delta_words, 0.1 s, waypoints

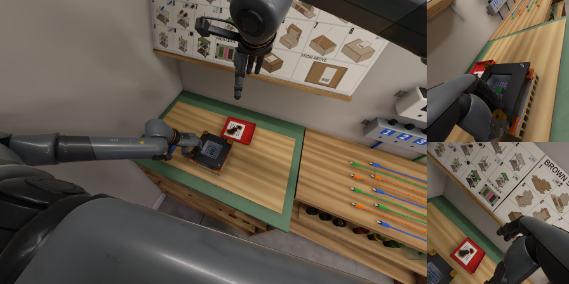R 78 257 378, 0 100 0, 28 0 96, 96, tips 17 -13 122, 29 106 123, 6 107 125, -18 107 121. L -93 609 351, 0 100 -1, -90 -1 -44, 18, tips 18 -29 123, 25 -63 124, 6 -64 124, -13 -41 57. Base. Head 16 56. Camera 711, 0 83 56, 100 0 0

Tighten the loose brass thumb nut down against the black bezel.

R right 1 away 1 L right 1 up 1 near 1 cw 23 close 14t500486496i500506499m500507497r500500500 B500500500 E504499
